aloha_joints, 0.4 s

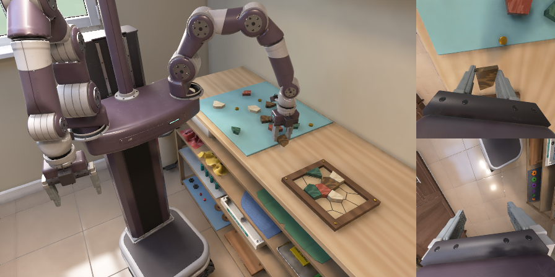R joints 31 -6 30 132 1 23 -17, 248 -301 1067, 0 0 -100, 26 96 0, 94. L joints 45 26 45 83 -2 25 -71, 327 457 943, -1 1 -100, 47 88 0, 45. Torso joints 815. Base. Camera 886 -336 1645, -64 48 -60, 62 79 -2
[0.781, 0.460, 0.794, 1.449, -0.033, 0.444, -1.240, 0.48, 0.548, -0.102, 0.532, 2.312, 0.011, 0.401, -0.291, 1.00, 0.815, 0.000, 0.000, 0.000]

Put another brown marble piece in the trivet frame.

[0.522, 0.650, 0.673, 1.237, -0.003, 0.576, -1.016, 0.44, 0.548, -0.101, 0.531, 2.311, 0.011, 0.402, -0.291, 1.00, 0.815, 0.000, 0.000, 0.000]
